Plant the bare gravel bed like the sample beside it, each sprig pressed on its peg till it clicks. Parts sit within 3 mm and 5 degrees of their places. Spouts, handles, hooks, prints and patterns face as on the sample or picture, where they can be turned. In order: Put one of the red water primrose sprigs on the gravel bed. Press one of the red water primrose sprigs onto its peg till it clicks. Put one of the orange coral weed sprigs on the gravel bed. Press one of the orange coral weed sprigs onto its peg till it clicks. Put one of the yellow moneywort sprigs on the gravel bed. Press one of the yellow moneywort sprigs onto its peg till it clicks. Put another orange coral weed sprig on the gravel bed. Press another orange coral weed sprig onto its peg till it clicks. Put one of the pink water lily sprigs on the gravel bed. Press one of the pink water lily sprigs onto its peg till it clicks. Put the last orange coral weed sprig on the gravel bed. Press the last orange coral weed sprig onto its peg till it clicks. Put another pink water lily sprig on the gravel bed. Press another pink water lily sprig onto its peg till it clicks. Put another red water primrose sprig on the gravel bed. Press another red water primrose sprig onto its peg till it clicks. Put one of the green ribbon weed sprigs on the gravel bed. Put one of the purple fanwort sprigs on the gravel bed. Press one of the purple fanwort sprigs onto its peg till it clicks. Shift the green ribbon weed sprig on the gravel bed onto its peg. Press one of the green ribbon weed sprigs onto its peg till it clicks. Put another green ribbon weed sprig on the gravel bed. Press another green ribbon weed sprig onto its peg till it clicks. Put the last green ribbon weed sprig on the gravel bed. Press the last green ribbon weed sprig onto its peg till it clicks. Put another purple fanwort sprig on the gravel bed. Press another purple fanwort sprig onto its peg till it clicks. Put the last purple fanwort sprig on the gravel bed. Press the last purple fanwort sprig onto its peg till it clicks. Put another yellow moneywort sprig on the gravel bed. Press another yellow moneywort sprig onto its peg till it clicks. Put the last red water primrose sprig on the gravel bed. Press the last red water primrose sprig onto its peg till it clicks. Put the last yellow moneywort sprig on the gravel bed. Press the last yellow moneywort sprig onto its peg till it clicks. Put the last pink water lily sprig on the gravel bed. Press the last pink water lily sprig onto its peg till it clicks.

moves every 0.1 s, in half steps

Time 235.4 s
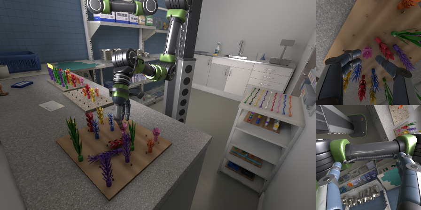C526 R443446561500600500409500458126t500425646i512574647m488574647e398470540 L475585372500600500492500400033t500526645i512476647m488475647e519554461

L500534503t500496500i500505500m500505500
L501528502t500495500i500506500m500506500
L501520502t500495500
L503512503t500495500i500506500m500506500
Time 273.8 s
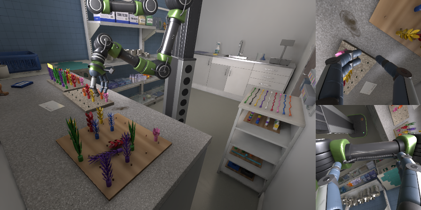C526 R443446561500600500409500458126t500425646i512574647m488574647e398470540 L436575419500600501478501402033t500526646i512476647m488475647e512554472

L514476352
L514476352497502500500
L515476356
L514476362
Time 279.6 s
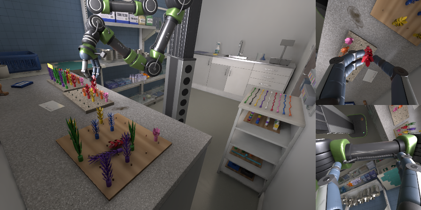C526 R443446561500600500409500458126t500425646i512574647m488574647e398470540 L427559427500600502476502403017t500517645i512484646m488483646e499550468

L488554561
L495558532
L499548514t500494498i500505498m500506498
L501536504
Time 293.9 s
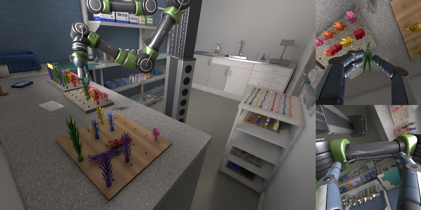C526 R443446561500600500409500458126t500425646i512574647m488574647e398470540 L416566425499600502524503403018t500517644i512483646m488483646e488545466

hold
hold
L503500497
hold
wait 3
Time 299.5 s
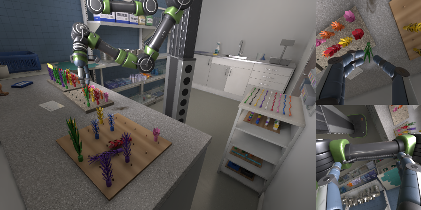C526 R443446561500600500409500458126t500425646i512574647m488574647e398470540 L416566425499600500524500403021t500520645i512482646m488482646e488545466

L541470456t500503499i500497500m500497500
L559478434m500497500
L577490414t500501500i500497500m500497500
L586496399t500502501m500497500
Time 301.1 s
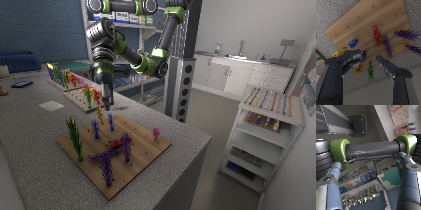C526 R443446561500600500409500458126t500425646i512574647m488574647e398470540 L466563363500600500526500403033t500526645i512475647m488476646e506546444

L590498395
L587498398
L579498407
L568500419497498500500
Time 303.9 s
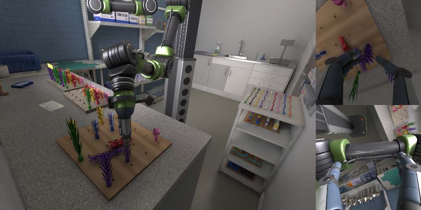C526 R443446561500600500409500458126t500425646i512574647m488574647e398470540 L485578339500600500527500404030t500524645i512477647m488477646e512542434

L500546503t500496500i500505500
L501528504t500496500i500505500m500504500
L503514503t500496500i500505500m500504500
L503506503t500496500
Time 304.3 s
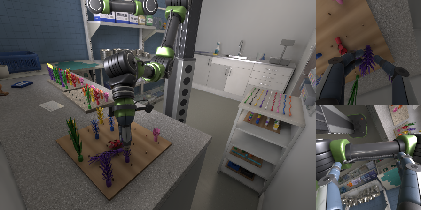C526 R443446561500600500409500458126t500425646i512574647m488574647e398470540 L485583339500600500527500404021t500520645i512482647m488481646e512543435

Lt500501500i500501500m500501500
Lt500498499i500503499m500501500
Lt500494498i500505498m500503499
hold
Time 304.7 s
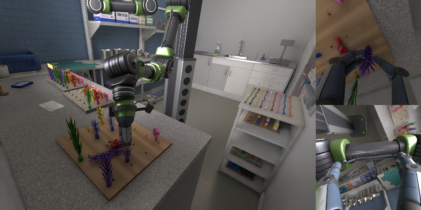C526 R443446561500600500409500458126t500425646i512574647m488574647e398470540 L485583339500600500527500404019t500519645i512483646m488483646e512543435

Lt500494498i500505498m500503499
L501496502m500503499
L501486504i500506499
L498470507t500498500i500504500m500501500
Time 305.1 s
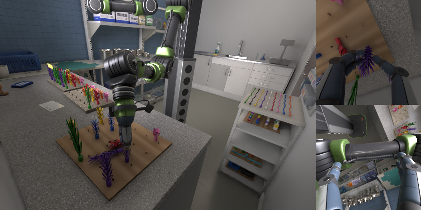C526 R443446561500600500409500458126t500425646i512574647m488574647e398470540 L485582339500600500527500404017t500518644i512483646m488483646e512543435

L488452517i500504499
L475438533t500497500m500502500
L456436557
L440440578t500498499i500502499m500501500
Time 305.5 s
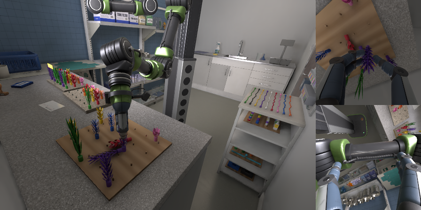C526 R443446561500600500409500458126t500425646i512574647m488574647e398470540 L481574344500600500527500404017t500518645i512483646m488484646e511543436

L423446596501502502500t500497499i500503499
L414450606i500504499
L411452612t500496499m500502499
L407452614503502500500t500495499i500505499m500503499
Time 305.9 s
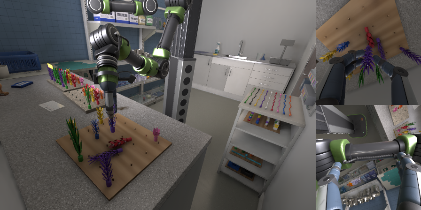C526 R443446561500600500409500458126t500425646i512574647m488574647e398470540 L467566360499600500526500403017t500518645i512483646m488484646e507545442

L409452616
L409452616t500495498i500506498m500503499
L409452616501502502500t500494498i500507498m500504499
L409454616
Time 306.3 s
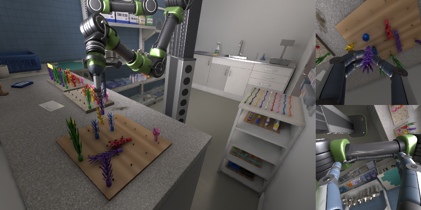C526 R443446561500600500409500458126t500425646i512574647m488574647e398470540 L453559378499600500525500403016t500517645i512484646m488484646e501546448

L409454616501502502500
L407454614503502503500
L407452614500504503500t500496499i500506498
L409454616497508505500t500495499
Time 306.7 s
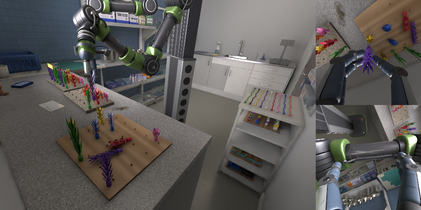C526 R443446561500600500409500458126t500425646i512574647m488574647e398470540 L438552396498600500524500403015t500517645i512484646m488485646e494545453

L409452616491512508500t500497500i500504499m500502500
L410454617488514510500t500497499
L410458617486514511500
L410464617487514513500
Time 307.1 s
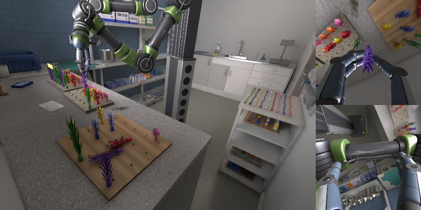C526 R443446561500600500409500458126t500425646i512574647m488574647e398470540 L423545414493600493517495402016t500517645i512484647m488484646e487544460

L410482617492512512500m500501499
L412504613498510510500
L427544593507502502500m500502499
L445580568513496497500
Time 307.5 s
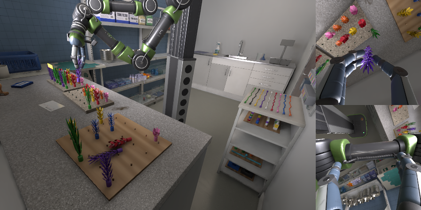C526 R443446561500600500409500458126t500425646i512574647m488574647e398470540 L409547430489599493513494401016t500517645i512484647m488484646e482542468

L468602539518488490500
L485606517517486489500t500496499i500505498m500503499
L497592505514486489500t500495498i500506498m500504499
L501576502510488490500
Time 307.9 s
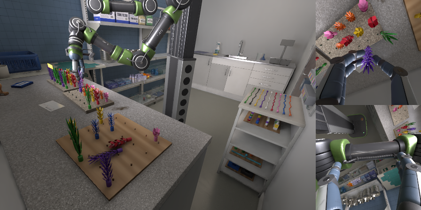C526 R443446561500600500409500458126t500425646i512574647m488574647e398470540 L406563434495600501520501402015t500517645i512484646m488485646e482542469

L503554500t500496499i500505499m500503499
L503538500t500497499i500504499m500502499
L503524500502498499500
L503514500
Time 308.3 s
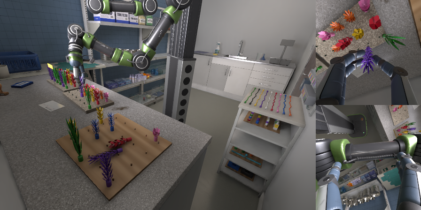C526 R443446561500600500409500458126t500425646i512574647m488574647e398470540 L406569434498600502523503403016t500517645i512484647m488485646e483543468

hold
L503504500
hold
hold
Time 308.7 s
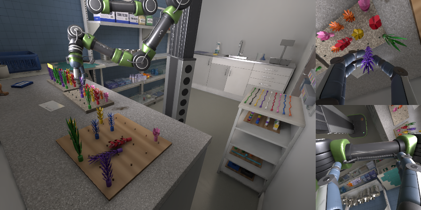C526 R443446561500600500409500458126t500425646i512574647m488574647e398470540 L406570434498600503523503403016t500517645i512484647m488485646e483543468

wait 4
L503498497
hold
hold
hold
L503522503500500497500
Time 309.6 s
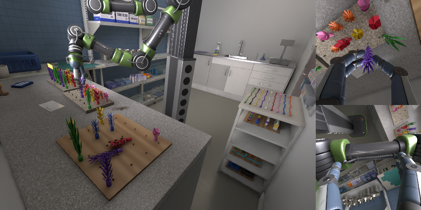C526 R443446561500600500409500458126t500425646i512574647m488574647e398470540 L406570433498600503523503403016t500517645i512484647m488485646e483543468

L502542506501500494500
L502550506
L503542503
L501530502
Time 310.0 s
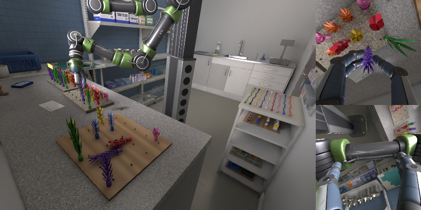C526 R443446561500600500409500458126t500425646i512574647m488574647e398470540 L406576434500600503523503403016t500517645i512484647m488485646e484543469

L503522500
hold
Lt500496499i500505498
hold
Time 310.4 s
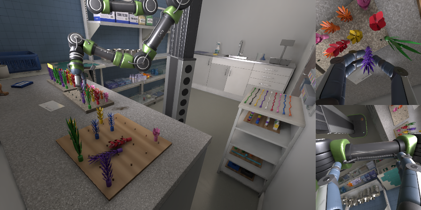C526 R443446561500600500409500458126t500425646i512574647m488574647e398470540 L407578434500600503523503403015t500517645i512485646m488485645e484543469

Lt500495499m500503500
Li500505499
hold
Lm500502499
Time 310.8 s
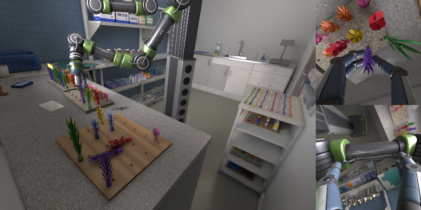C526 R443446561500600500409500458126t500425646i512574647m488574647e398470540 L406578434500600503523503403014t500517645i512485646m488485646e484543469

L504500502
L504492502
L503490500
hold
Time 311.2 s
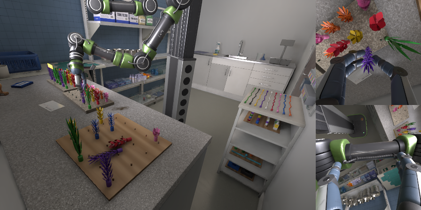C526 R443446561500600500409500458126t500425646i512574647m488574647e398470540 L406578434500600503523503403015t500517645i512485646m488485645e484543469

L503494500t500497500i500504499m500501500
L504498502t500497499
L505502503
L504506502t500497499
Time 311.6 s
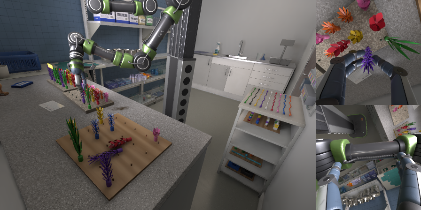C526 R443446561500600500409500458126t500425646i512574647m488574647e398470540 L407578434500600503523503403015t500517645i512484647m488484646e484543469

L503510500t500498499
L503512500
hold
Lt500496499
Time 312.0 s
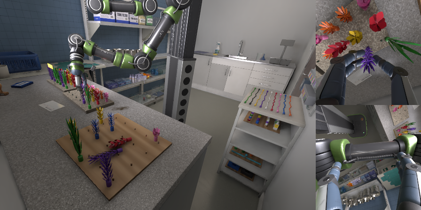C526 R443446561500600500409500458126t500425646i512574647m488574647e398470540 L407579434500600503523503403017t500518645i512484647m488484646e485544469

hold
L501500502
hold
hold
L502500499t500496499i500504499
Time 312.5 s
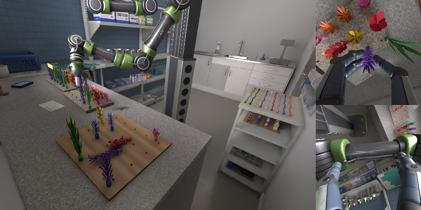C526 R443446561500600500409500458126t500425646i512574647m488574647e398470540 L407580434500600503523503403018t500519646i512483647m488484646e485544469

L500500497t500499500i500502500m500501500
Lt500501500i500499500m500499500
L502498499t500502500i500498500m500498500
L503478500t500503500i500497500m500496500
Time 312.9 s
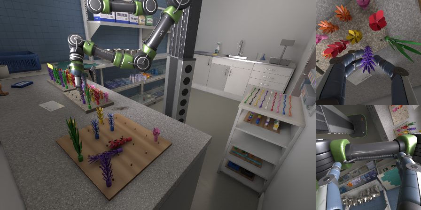C526 R443446561500600500409500458126t500425646i512574647m488574647e398470540 L406580434500600503523503403021t500520646i512482647m488483646e484544469

L503454500t500504500i500496500m500495500
L501432502498500501500t500504500i500494499m500494500
L501424502498502501500i500496499m500496500
L501438502497502503500
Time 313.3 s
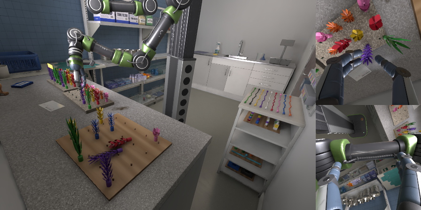C526 R443446561500600500409500458126t500425646i512574647m488574647e398470540 L406571434500600502522502403030t500524646i512477647m488477646e483543469

L504458502t500495500i500505500m500504500
Lt500494500i500505500
L503490500497500500500t500494500i500505500
L503494500t500494500i500505500m500505500
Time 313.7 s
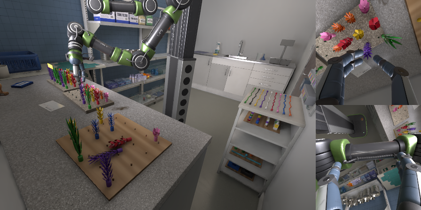C526 R443446561500600500409500458126t500425646i512574647m488574647e398470540 L407566434499600501522501402022t500519646i512481647m488480646e482542469

L501494502496500501500t500494500i500505500
L501496502t500494500i500505500m500504500
Lt500494500i500505500m500505500
L503502500500500500500t500494500i500505500
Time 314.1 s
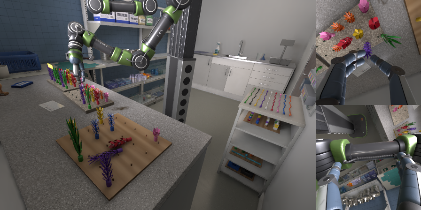C526 R443446561500600500409500458126t500425646i512574647m488574647e398470540 L406566434499600499522500402010t500513646i512486647m488485646e482542469

L503504500t500494500i500505500m500505500
L503506500502498499500t500494500i500505500m500505500
L503506500i500505500m500505500
L503508500i500505500m500505500
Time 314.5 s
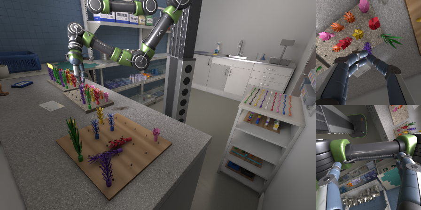C526 R443446561500600500409500458126t500425646i512574647m488574647e398470540 L406567434500600500522500403000t500506646i512492647m488491647e482542469

L503510500i500504500m500505500
L503514500t500498498i500502499m500501499
L501520502t500496498i500503499m500502499
L503526503t500494497i500505498m500504498
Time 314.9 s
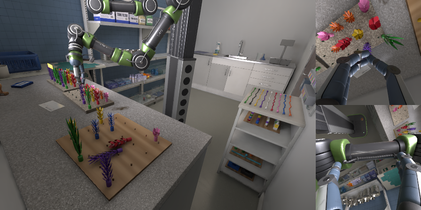C526 R443446561500600500409500458126t500425646i512574647m488574647e398470540 L406568434499600500523500403000t500504645i512495646m488494646e482542469

L501530504t500490495i500508496m500507497
L501532504
Li500507497
hold
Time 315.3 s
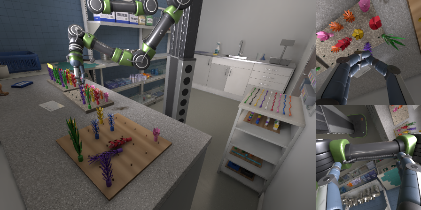C526 R443446562500600500409500458126t500425646i512574647m488574647e398470540 L406569434499600499523499403000t500502643i512496645m488496645e482542469

L503528500
hold
hold
L504510502t500493497
L504494502t500500499i500499500m500499500
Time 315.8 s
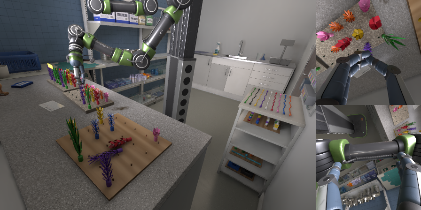C526 R443446562500600500409500458126t500425646i512574647m488574647e398470540 L406569434499600499523500403000t500502643i512496645m488496645e482542469

L507480496t500513502i500488502m500488502
L515468490500502500500t500519502i500480502m500481502
L533462473498504501500t500520502i500481501m500482501
L551466458500504500500t500514501
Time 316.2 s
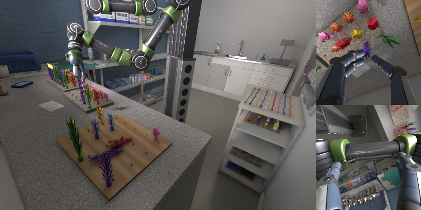C526 R442446561500600500409500458126t500425646i512574647m488574647e398470540 L407566433500600500522500402021t500519645i512481646m488481647e482542469

L559474449500506500500
L559482446
L550486454500504500500
L539492463
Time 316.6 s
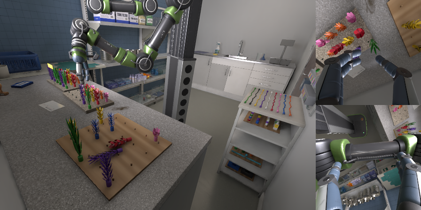C526 R443446561500600500409500458126t500425646i512574647m488574647e398470540 L416562425499600500519500402033t500526646i512475646m488476646e487545466

L525498477
L515504487499502498500
L509506495
hold
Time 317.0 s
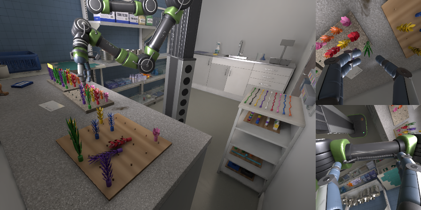C526 R443446561500600500409500458126t500425646i512574647m488574647e398470540 L419562422500600500518500402034t500526646i512475646m488475646e489545465

L503504500500500500500
hold
hold
hold
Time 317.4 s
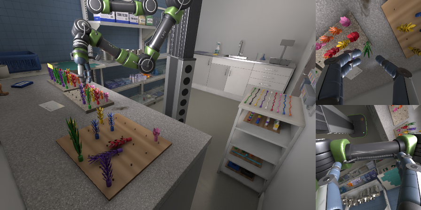C526 R443446561500600500409500458126t500425646i512574647m488574647e398470540 L419563421500600500518500402034t500526646i512475646m488475646e489546465

hold
L501518502
L501540502
L501562502
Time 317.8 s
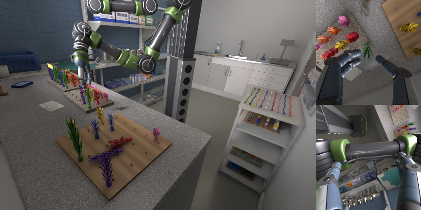C526 R443446561500600500409500458126t500425646i512574647m488574647e398470540 L419567422500600500518500402034t500526646i512475646m488475646e490546465

L501570502t500496500i500503500m500503500
L501562502t500495500i500509500m500504500
L501546502t500495500m500504500
L501526502t500495500i500504500m500504500
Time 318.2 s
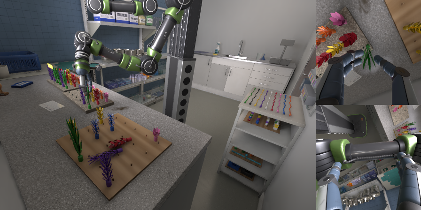C526 R443446561500600500409500458126t500425646i512574647m488574647e398470540 L419576422500600500518500402024t500521646i512482646m488479646e493548467

L501514502t500495500i500503500m500504500
Lt500500499i500499500m500504500
Lt500499499i500501500m500501500
L503502500t500496498i500503499m500502499
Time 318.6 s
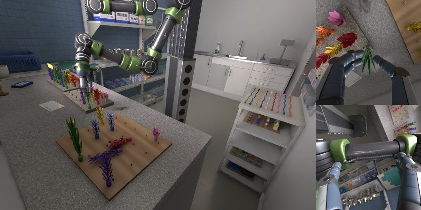C526 R443446561500600500409500458126t500425646i512574647m488574647e398470540 L419577422500600500518500402021t500520645i512482646m488481646e494548467

Lt500491498i500505499m500504499
Lt500492498
Lt500494499m500504499
L503498500i500505498m500505498
